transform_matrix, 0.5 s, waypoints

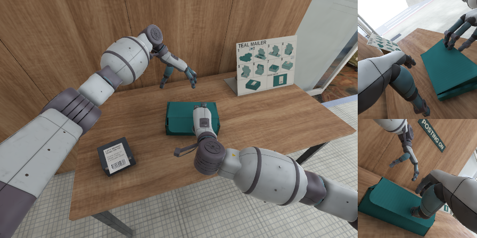R 671 -63 919, 65 -2 -76, 76 -3 65, 48, tips 21 23 153, 30 92 154, 6 92 155. L 872 37 955, -10 0 -99, -9 100 1, 119, tips 22 22 148, 30 -138 149, 6 -139 150. Base. Head 2 48. Camera 191 3 1450, 67 3 -74, 4 -100 0
right matrix: 0.029 0.761 0.648 0.671 1.000 -0.026 -0.015 -0.063 0.005 0.648 -0.762 0.919; gripper: 0.048; thumb: 0.021 0.023 0.153; index: 0.030 0.092 0.154; middle: 0.006 0.092 0.155
left matrix: -0.991 -0.087 -0.101 0.872 -0.087 0.996 -0.003 0.037 0.101 0.006 -0.995 0.955; gripper: 0.119; thumb: 0.022 0.022 0.148; index: 0.030 -0.138 0.149; middle: 0.006 -0.139 0.150
base: 0.000 0.000 0.000
head: 0.041 0.831

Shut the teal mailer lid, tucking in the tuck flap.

right matrix: 0.028 0.760 0.650 0.671 1.000 -0.025 -0.014 -0.062 0.006 0.650 -0.760 0.919; gripper: 0.047; thumb: 0.021 0.025 0.153; middle: 0.006 0.092 0.154
left matrix: -0.993 -0.078 -0.093 0.868 -0.079 0.997 0.007 -0.050 0.092 0.015 -0.996 0.888; thumb: 0.022 0.022 0.147; index: 0.030 -0.138 0.148; middle: 0.006 -0.139 0.149
